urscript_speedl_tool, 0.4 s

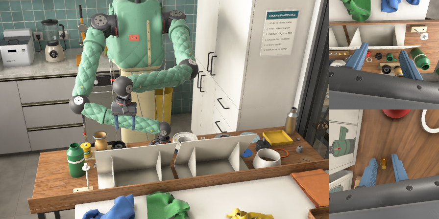R 3 1265 1697, 0 100 0, -68 0 73, 31. L -176 848 1381, 0 100 0, -100 0 4, 64. Base. Camera 2081, 0 48 88, 100 -1 0

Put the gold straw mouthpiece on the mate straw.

speedl(in_tool([0.000, 0.000, 0.000, 0.00, -0.01, 0.00]), a=5) # right
rq_move(238) # right
speedl(in_tool([0.000, 0.000, 0.000, 0.00, 0.00, 0.00]), a=5) # left
rq_move(106) # left
set_base([0.000, 0.000, 0.000])
